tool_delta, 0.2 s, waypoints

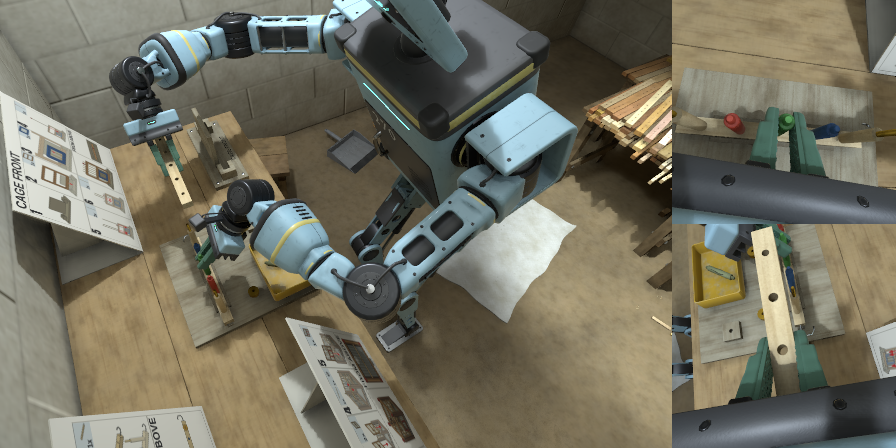R -366 683 656, 32 76 -56, -88 1 -48, 21. L -286 781 473, -60 76 -25, -39 -1 92, 12. Base. Camera 886, 1 81 59, 100 -1 0

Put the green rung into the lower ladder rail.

R500500500500500500479 L495501507500500500488 B500500500
